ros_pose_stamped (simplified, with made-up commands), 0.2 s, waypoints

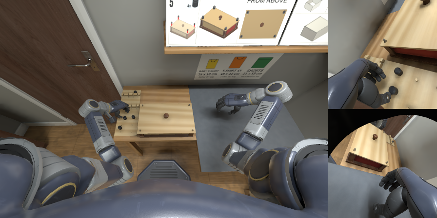R 416 -337 148, 0 0 -100, 38 92 0, 42, tips 15 18 124, 21 75 126, 4 76 126, -13 76 122, -27 78 110. L 448 254 54, 0 0 -100, -80 59 0, 35, tips 15 -22 124, 21 -72 125, 4 -72 125, -13 -73 122, -28 -75 109. Base. Head 0 60. Camera 100 -1 724, 50 0 -87, 0 -100 0
right_pose: {position: {x: 0.4162, y: -0.3366, z: 0.1478}, orientation: {x: -0.196, y: -0.981, z: -0.001, w: 0.001}}
right_gripper: {position: 0.0425}
right_thumb: {thumb_x: 0.0152, thumb_y: 0.0179, thumb_z: 0.1242}
right_index: {index_x: 0.0214, index_y: 0.0753, index_z: 0.1256}
right_middle: {middle_x: 0.0043, middle_y: 0.0755, middle_z: 0.1255}
right_ring: {ring_x: -0.0128, ring_y: 0.0757, ring_z: 0.1216}
right_little: {little_x: -0.0275, little_y: 0.0776, little_z: 0.1096}
left_pose: {position: {x: 0.4476, y: 0.2544, z: 0.0542}, orientation: {x: 0.451, y: -0.893, z: 0.000, w: 0.002}}
left_gripper: {position: 0.0350}
left_thumb: {thumb_x: 0.0149, thumb_y: -0.0220, thumb_z: 0.1243}
left_index: {index_x: 0.0209, index_y: -0.0721, index_z: 0.1253}
left_middle: {middle_x: 0.0040, middle_y: -0.0721, middle_z: 0.1254}
left_ring: {ring_x: -0.0127, ring_y: -0.0729, ring_z: 0.1219}
left_little: {little_x: -0.0279, little_y: -0.0748, little_z: 0.1093}
base: {forward: 0.0000, left: 0.0000, turn_left: 0.000}
head: {pan: 0.001, tilt: 1.048}

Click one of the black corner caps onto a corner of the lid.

right_pose: {position: {x: 0.4162, y: -0.3367, z: 0.1478}, orientation: {x: -0.199, y: -0.980, z: 0.001, w: -0.001}}
right_gripper: {position: 0.0424}
right_thumb: {thumb_x: 0.0153, thumb_y: 0.0180, thumb_z: 0.1242}
right_middle: {middle_x: 0.0044, middle_y: 0.0755, middle_z: 0.1256}
right_ring: {ring_x: -0.0128, ring_y: 0.0754, ring_z: 0.1215}
right_little: {little_x: -0.0274, little_y: 0.0777, little_z: 0.1096}
left_pose: {position: {x: 0.4361, y: 0.2556, z: 0.0525}, orientation: {x: 0.483, y: -0.875, z: 0.000, w: 0.002}}
left_thumb: {thumb_x: 0.0146, thumb_y: -0.0216, thumb_z: 0.1245}
left_index: {index_x: 0.0209, index_y: -0.0723, index_z: 0.1253}
left_middle: {middle_x: 0.0039, middle_y: -0.0724, middle_z: 0.1254}
left_ring: {ring_x: -0.0127, ring_y: -0.0728, ring_z: 0.1219}
left_little: {little_x: -0.0279, little_y: -0.0747, little_z: 0.1093}
base: {forward: 0.0000, left: 0.0002, turn_left: 0.000}
